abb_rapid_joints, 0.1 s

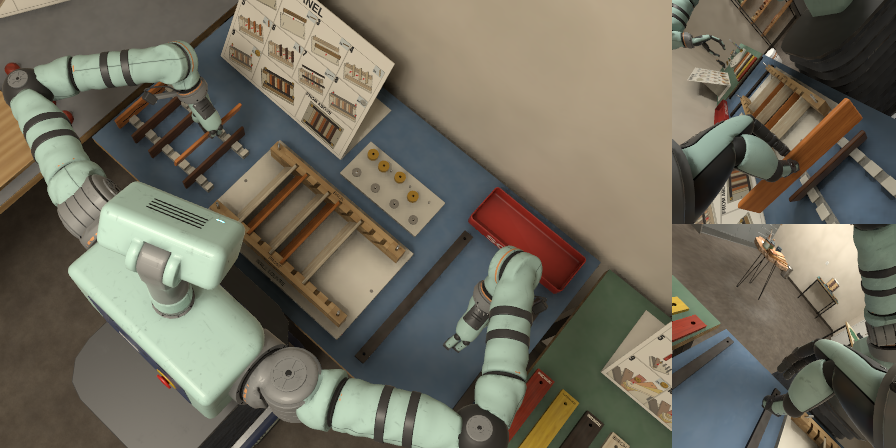R joints 91 89 -86 100 -120 149 -31, 362 -400 1048, 0 0 -100, -100 0 0, 35, tips 13 15 104, 18 63 105, 3 63 106. L joints 24 83 -16 122 135 -89 -25, 350 293 977, 0 13 -99, 0 99 13, 0, tips 13 -31 105, 13 -47 106, 5 -36 56. Torso joints 260. Base. Camera 6 -306 2305, 27 18 -95, 67 -74 5
T_ROB_R: MoveAbsJ [91.0,88.9,-86.5,99.7,-119.6,149.1,-30.6], vmax, fine, tool0;
T_ROB_R: g_MoveTo 35.0;
T_ROB_R: Set_thumb [12.7,15.5,104.4];
T_ROB_R: Set_index [17.5,62.7,104.8];
T_ROB_R: Set_middle [3.1,63.4,105.8];
T_ROB_L: MoveAbsJ [24.3,83.3,-15.8,122.1,134.8,-89.1,-25.1], vmax, fine, tool0;
T_ROB_L: g_MoveTo 0.0;
T_ROB_L: Set_thumb [12.6,-30.9,104.5];
T_ROB_L: Set_index [13.3,-46.9,106.3];
T_ROB_L: Set_middle [5.2,-36.4,55.6];
Set_torso [259.8];
Set_base [0.0,0.0,0.0];

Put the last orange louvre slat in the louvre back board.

T_ROB_R: g_MoveTo 35.5;
T_ROB_R: Set_thumb [12.4,15.1,104.5];
T_ROB_R: Set_middle [3.1,63.5,105.7];
T_ROB_L: MoveAbsJ [37.5,77.0,-26.8,127.1,127.4,-90.5,-10.5], vmax, fine, tool0;
T_ROB_L: Set_thumb [13.6,-39.3,102.0];
T_ROB_L: Set_index [14.4,-38.6,103.8];
T_ROB_L: Set_middle [5.2,-36.4,55.5];
